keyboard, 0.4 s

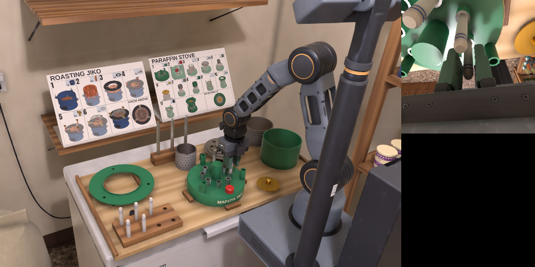R 150 791 1126, 0 100 1, 86 0 51, 20. Base. Camera 925, 3 52 86, 100 -5 0

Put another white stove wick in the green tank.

> a4 r41 s3
